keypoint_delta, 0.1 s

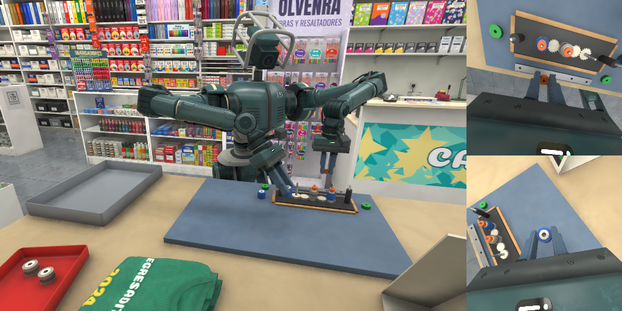R 150 314 593, 54 76 -36, -55 -1 -84, 27. L 323 335 761, 0 100 0, -98 0 21, 17. Base. Camera 454, 0 35 94, 100 -1 0

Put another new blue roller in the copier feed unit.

R523499545493500500527500541 L500501500517499496484499503 B500500500
